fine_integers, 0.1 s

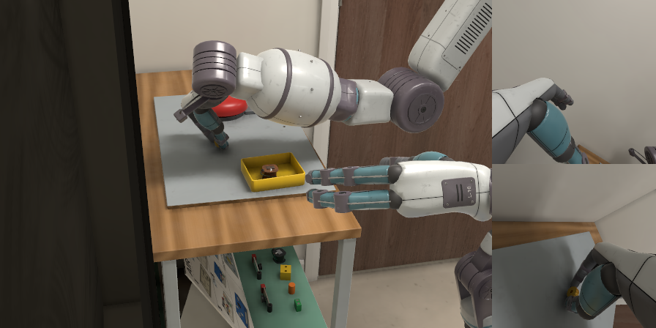R 673 -297 31, -39 -10 -91, 28 -96 -1, 7, tips 21 38 153, 24 78 155, 9 54 88. L 627 240 242, 38 -86 -33, -92 -35 -16, 119, tips 21 13 152, 30 -130 154, 6 -130 154. Base. Camera 992 883 684, -27 -82 -51, -95 31 0
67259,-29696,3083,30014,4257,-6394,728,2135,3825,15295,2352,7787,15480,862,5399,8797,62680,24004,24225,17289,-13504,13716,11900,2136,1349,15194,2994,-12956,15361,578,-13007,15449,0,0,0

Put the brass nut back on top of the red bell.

67206,-29655,3313,30173,4298,-6005,0,2238,4389,15189,2423,7236,15362,862,5390,8398,62705,23998,24250,17289,-13506,13716,11900,2134,1348,15194,2994,-12955,15362,578,-13005,15450,-2,6,-1
